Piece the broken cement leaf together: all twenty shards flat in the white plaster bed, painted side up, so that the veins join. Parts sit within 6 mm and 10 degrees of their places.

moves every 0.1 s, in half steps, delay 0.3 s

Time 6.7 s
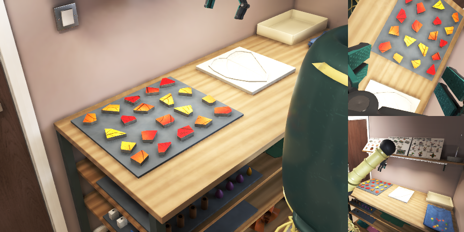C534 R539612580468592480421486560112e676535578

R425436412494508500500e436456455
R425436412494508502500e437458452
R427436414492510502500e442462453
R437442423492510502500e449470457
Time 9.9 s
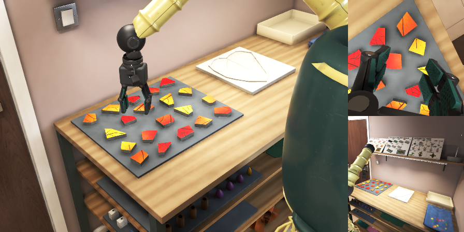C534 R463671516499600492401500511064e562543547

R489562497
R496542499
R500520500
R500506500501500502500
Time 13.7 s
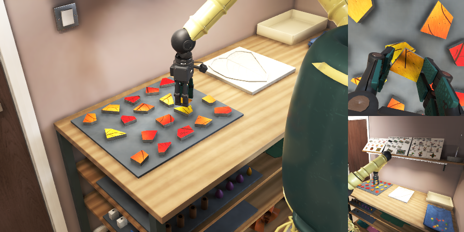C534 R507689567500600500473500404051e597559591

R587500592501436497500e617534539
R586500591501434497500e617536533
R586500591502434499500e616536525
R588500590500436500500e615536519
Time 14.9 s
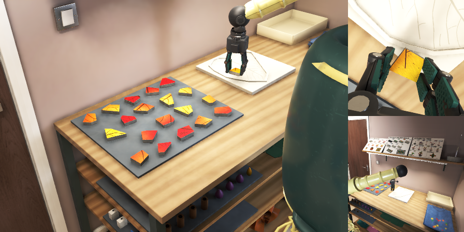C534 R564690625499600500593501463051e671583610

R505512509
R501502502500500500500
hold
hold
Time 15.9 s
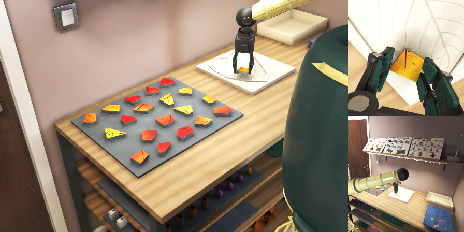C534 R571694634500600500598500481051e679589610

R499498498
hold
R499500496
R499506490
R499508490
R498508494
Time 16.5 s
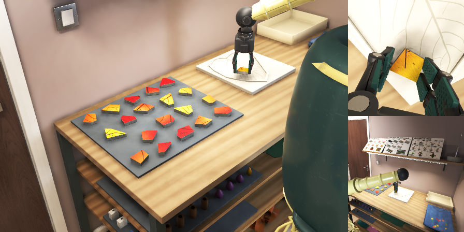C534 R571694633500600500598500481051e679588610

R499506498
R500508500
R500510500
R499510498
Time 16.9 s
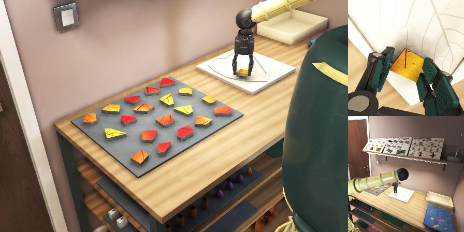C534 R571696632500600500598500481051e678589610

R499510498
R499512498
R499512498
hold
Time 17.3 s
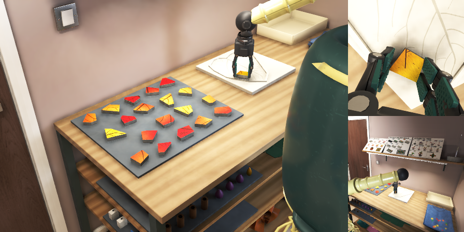C534 R571698632500600500598500481051e678589610

R499506498497500499510
R499506498497500499509
hold
hold
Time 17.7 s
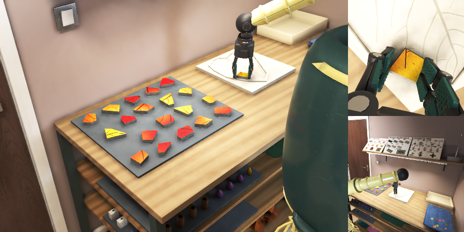C534 R571700632500600501598501480051e677589611

hold
hold
hold
R499484498e508500498
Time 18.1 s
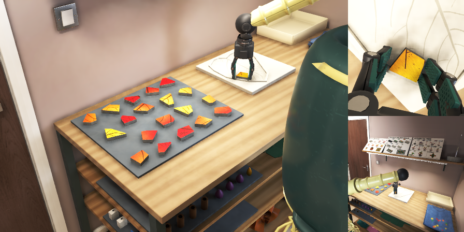C534 R571701632500600500598500480060e677590611

R496468495500504500500e509492495
R485458478500516500500e501484496
R471460459500530500514
R455468441500544500500
R444478427500558500500
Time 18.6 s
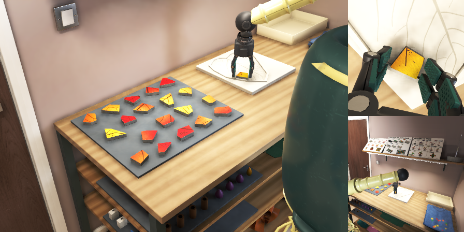C534 R571698632500600500598500480060e678589610

R442488420499564498500e435462499
R440494420500566500500e430466498
R440498420498566501500e426466498
R440500420498566501500e421464495
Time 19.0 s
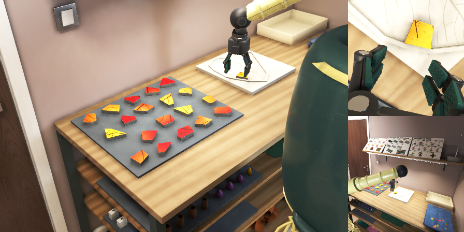C534 R562691620500600500586500449074e670582610

R441504418498566501500e417466490
R442508421499564503500e417470488
R450514434501556502500e423478488
R462522445498548501500
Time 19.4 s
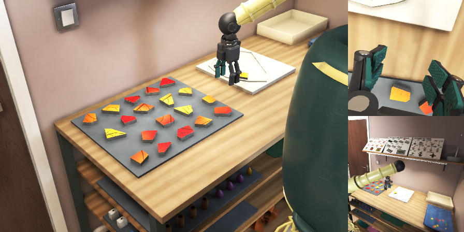C534 R550690605500600500557500418074e654574609

R477526465498530501500
R487524485498514501500
R497516497
hold
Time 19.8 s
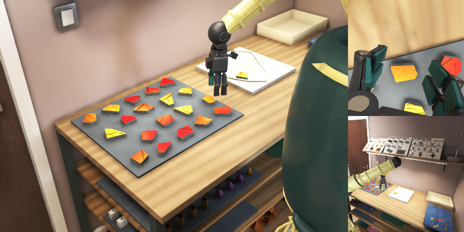C534 R538693588500600500511500401074e636568606

R500500500501500502500
hold
hold
hold
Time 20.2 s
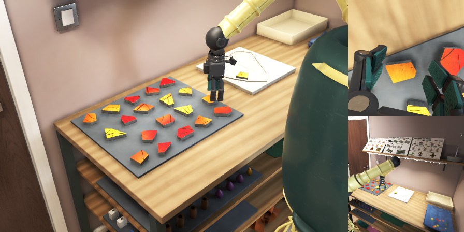C534 R536697586500600499505499400074e632569606

hold
hold
R502500499
hold
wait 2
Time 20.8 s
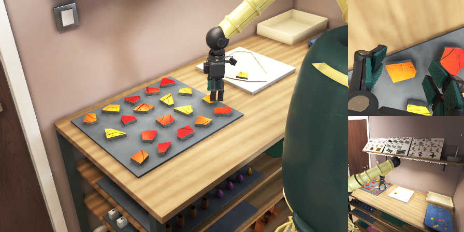C534 R536697586499600499505499400074e632569606

R499512504
R500524508
R500528506
R501522502e491514505
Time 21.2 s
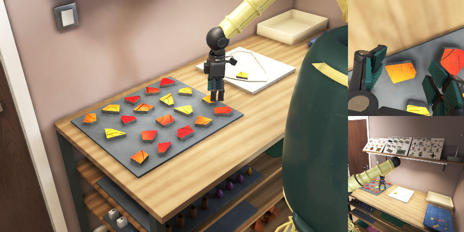C534 R537697586499600499505499400074e633569606

R501512497e495510504
R499504498e499504503
hold
R500500500500500500478
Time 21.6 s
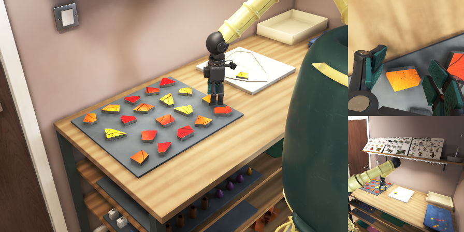C534 R537703587499600499505499400074e631572607

hold
hold
hold
hold
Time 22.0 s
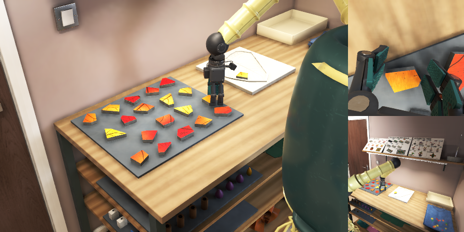C534 R537703587499600499505499400061e631572608

hold
R499482498
R500466500
R504454511502494499500e528486496
R510452526502484499500
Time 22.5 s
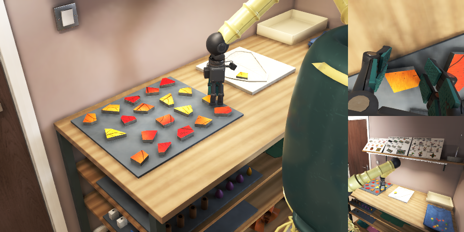C534 R537703587499600499505499400060e631572608

R515462541500468500500
R520476552499452498500
R522484558499442498500e552526513
R523488560500440500500e553532515
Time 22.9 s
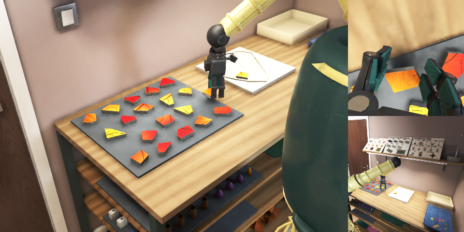C534 R538694590499600500511500401060e637569607

R525494559502438499500e546530513
R523496560502436499500
R522500558500436500500
R522498558500436500500e538528507
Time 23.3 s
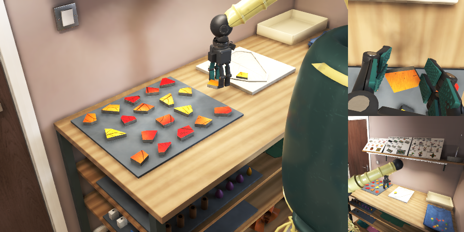C534 R543690602500600499549499413060e648574609

R522498558503436501500e538528507
R523500560503438501500e533526506
R523502560500438500500e529524506
R524502557499436498500e526526504
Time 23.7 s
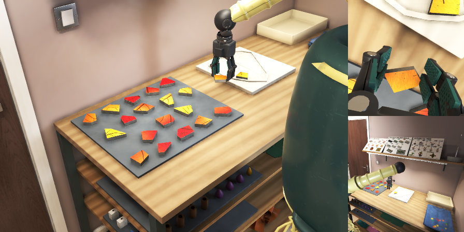C534 R548690615500600499584499446060e656580611

R523502560502436499500e524522503
R523504560502438499500e522524504
R522506558500444500500
R521512554500454500500
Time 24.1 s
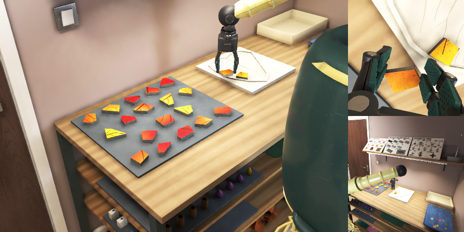C534 R553690628500600499600500490060e663586612

R516516539502470499500
R509520522502486499500
R503512510
hold
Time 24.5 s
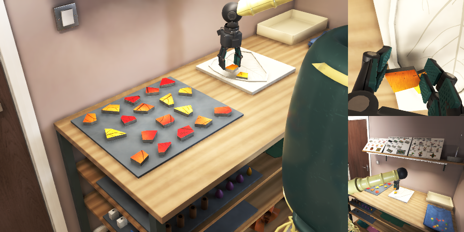C534 R558692641500600499595501532060e667591613

R499498498
hold
hold
hold
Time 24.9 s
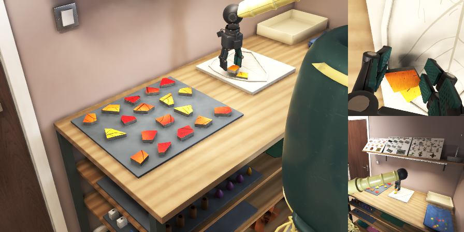C534 R559695645500600499593500537060e667592614

hold
R499498496
hold
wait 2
R502504499
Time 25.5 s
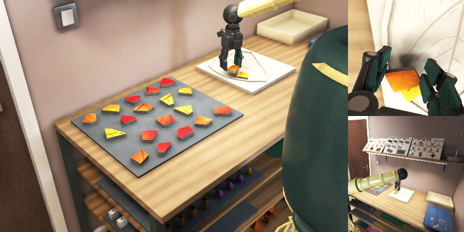C534 R559695644500600499593500537060e667592614

R502510499498498501500
R502514499
R499512498
R501510497
R503508497
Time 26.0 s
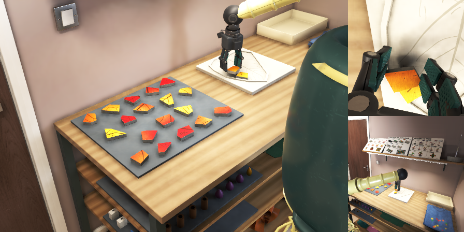C534 R559696644500600499592501538060e667593614

R503512497
R501514497
R499510498
R499502498500500500510
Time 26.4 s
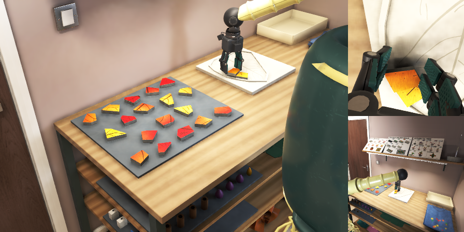C534 R560699644500600499592501538060e666593614

R499500498500500500509
hold
hold
hold
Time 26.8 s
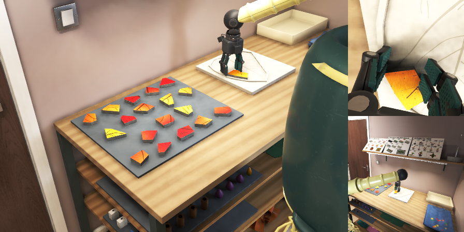C534 R560700644500600499592501538062e666594614

hold
R497484499500502500500e508502500
R495468497500504500500
R489462491500518500500
R480466481502534499500
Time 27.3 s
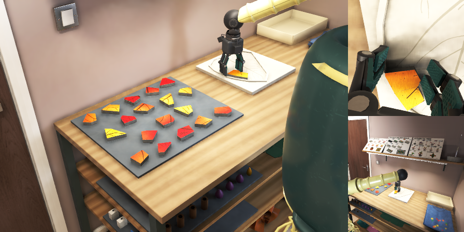C534 R560700644500600498593500538069e666594614

R471474475502550499500
R466480473500562500500e472478498
R464486471500566500500e470482499
R463490469500568500500
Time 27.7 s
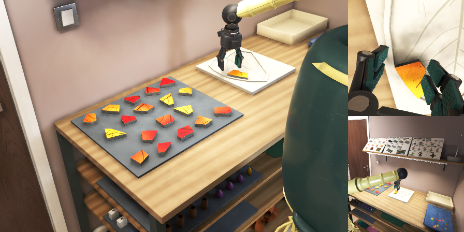C534 R557693641500600499598500520069e666591614

R463492469500570500500
R463490469500570500500
R465494469500568500500e463478495
R463496469500568500500e463484497
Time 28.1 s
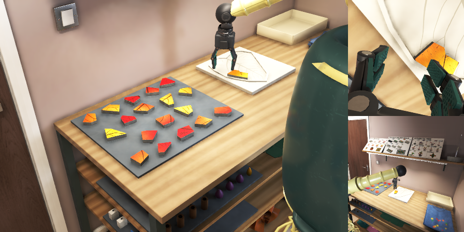C534 R549690635500600499595500470069e659586613

R463498469500568500500
R463498469500568500500
R463498468500570500500
R463498469501570502500e457474488
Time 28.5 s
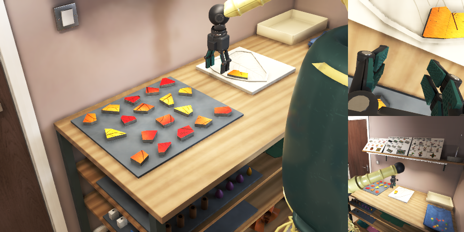C534 R541689629500600500568500427069e650581612

R464498471501568502500e457478488
R466500471500568500500e454474485
R463498469500568500500e449476484
R463498468500570500500
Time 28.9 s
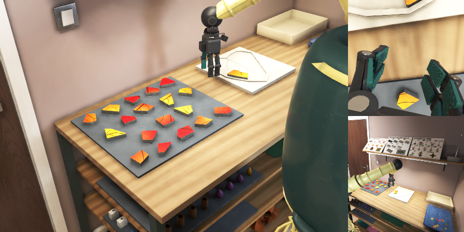C534 R533689622499600500522500402069e640575609

R463498469500570500500
R464500471500568500500e447474479
R463500469500568500500e449478478
R465502469500568500500
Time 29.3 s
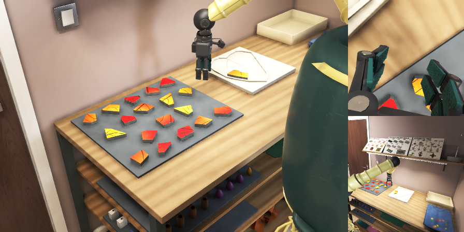C534 R526689616500600500477500403069e629569606

R465504469500568500500
R463504469501570502500
R464506471501570502500e446478468
R464506471500566500500e447484470
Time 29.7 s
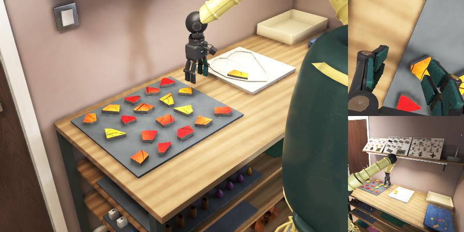C534 R519690610500600500431500427069e617563600

R466512473498560501500
R469516474501550502500
R477524480501532502500
R488526489500514500500
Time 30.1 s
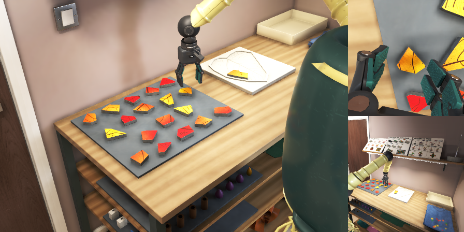C534 R510691603500600500403500476069e604558593

R497518497
hold
R499498498
hold
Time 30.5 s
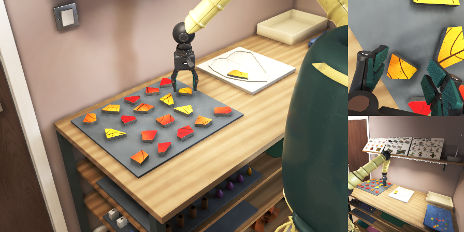C534 R506696599500600500400500497069e594558589

R500502500
R501514502
R501524502e495518510
R500528500
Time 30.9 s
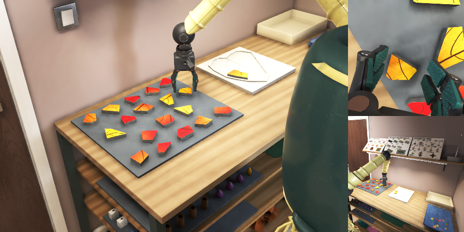C534 R505697599500600500400500497069e594558589

R500522500
R500510500
R499502498500502500500
hold
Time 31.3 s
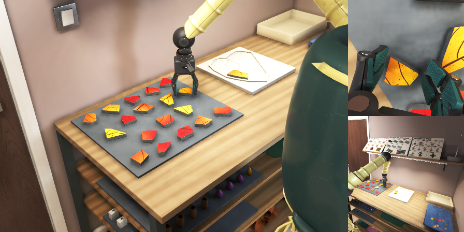C534 R506702600500600500400500496069e593561590

R500500500500500500478
hold
hold
hold
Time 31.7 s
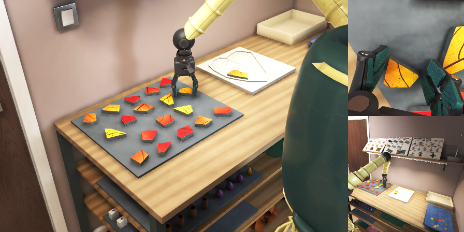C534 R505702599500600500400500497069e592561590

R500500500
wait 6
R501484502
R503466503500498500500
R515450508500492500500
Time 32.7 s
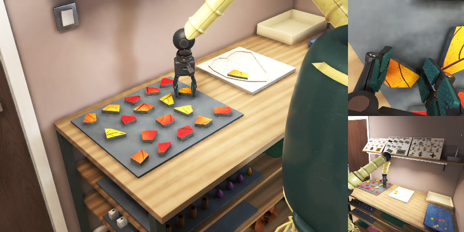C534 R505702600500600500400500497056e592561590

R531446518500484500500e558478511
R551458530500466500500e578492528
R565474541500448500500e589504537
R570486543499436498500e592516541
